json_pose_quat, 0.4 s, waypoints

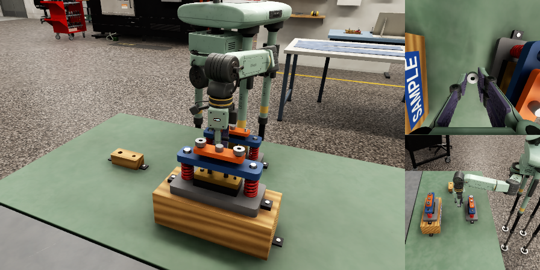R 652 397 76, 0 1 -100, -91 -42 0, 22. Base. Camera 1247 817 505, -69 -56 -46, -63 77 1
{"arm": {"position": [0.652, 0.397, 0.076], "rotation": [0.002, -0.841, 0.541, 0.002], "gripper": 0.022}, "base": [0.000, 0.000, 0.000]}

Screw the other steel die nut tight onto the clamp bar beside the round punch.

{"arm": {"position": [0.631, 0.401, 0.119], "rotation": [0.001, -0.986, 0.164, 0.001], "gripper": 0.014}}
